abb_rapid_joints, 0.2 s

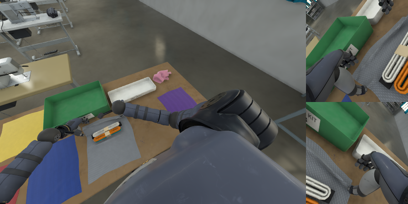R joints 19 13 -41 96 -6 -79 52, 530 -87 53, 0 0 -100, 99 -17 0, 56, tips 15 11 124, 21 82 126, 4 83 125, -12 83 122, -28 85 109. L joints 47 40 -72 85 52 -40 11, 570 149 46, 0 -1 -100, -80 60 0, 68, tips 15 -5 124, 21 -88 125, 4 -88 125, -13 -89 122, -27 -89 109. Torso joints 801. Base. Head -40 56. Camera 105 -45 700, 43 -36 -83, -64 -77 0
T_ROB_R: MoveAbsJ [19.5,13.0,-41.0,96.2,-6.1,-78.8,52.0], vmax, fine, tool0;
T_ROB_R: g_MoveTo 56.3;
T_ROB_R: Set_thumb [14.9,11.2,124.3];
T_ROB_R: Set_index [21.3,82.5,125.6];
T_ROB_R: Set_middle [3.8,82.6,125.3];
T_ROB_R: Set_ring [-12.5,83.0,121.6];
T_ROB_R: Set_little [-27.5,84.8,109.1];
T_ROB_L: MoveAbsJ [46.7,39.6,-71.7,85.3,51.8,-40.0,11.0], vmax, fine, tool0;
T_ROB_L: g_MoveTo 68.0;
T_ROB_L: Set_thumb [14.8,-5.1,124.1];
T_ROB_L: Set_index [21.2,-87.9,125.0];
T_ROB_L: Set_middle [3.8,-88.5,125.2];
T_ROB_L: Set_ring [-12.7,-88.7,121.7];
T_ROB_L: Set_little [-27.3,-89.0,109.3];
Set_torso [800.6];
Set_base [0.0,0.0,0.0];
Set_head [-39.8,55.9];

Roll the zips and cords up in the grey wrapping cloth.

T_ROB_R: MoveAbsJ [18.9,13.1,-41.1,97.3,-6.4,-79.3,52.2], vmax, fine, tool0;
T_ROB_R: Set_thumb [15.2,11.0,123.9];
T_ROB_R: Set_index [21.2,82.4,125.7];
T_ROB_R: Set_middle [3.9,82.5,124.9];
T_ROB_R: Set_little [-27.4,84.8,109.1];
T_ROB_L: MoveAbsJ [44.8,39.3,-69.7,87.2,44.6,-42.5,20.1], vmax, fine, tool0;
T_ROB_L: Set_thumb [14.9,-5.8,124.0];
T_ROB_L: Set_index [21.3,-88.0,124.9];
T_ROB_L: Set_middle [3.8,-88.6,125.1];
T_ROB_L: Set_ring [-13.3,-88.3,122.1];
T_ROB_L: Set_little [-27.6,-90.9,109.1];
